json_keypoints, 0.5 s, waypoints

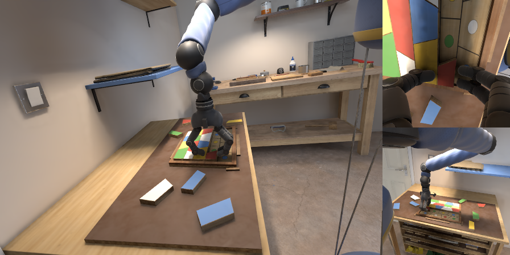R 622 -247 41, 1 0 -100, -95 31 -1, 45, tips 0 -34 159, 15 33 160, -15 33 160. Base. Camera 718 419 388, -6 -94 -32, -98 11 -16
{"arm": {"points": [620.5, -247.3, 161.1, 652.7, -257.4, 41.4, 590.7, -237.2, 40.8], "thumb": [0.0, -34.4, 158.7], "index": [15.2, 33.3, 160.1], "middle": [-15.2, 33.3, 160.0]}, "base": [0.0, 0.0, 0.000]}

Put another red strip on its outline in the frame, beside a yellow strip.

{"arm": {"points": [621.6, -248.0, 169.7, 655.9, -258.8, 50.0, 589.3, -237.0, 49.4], "thumb": [0.0, -38.0, 158.7], "index": [15.2, 34.0, 160.0], "middle": [-15.2, 34.0, 159.9]}}
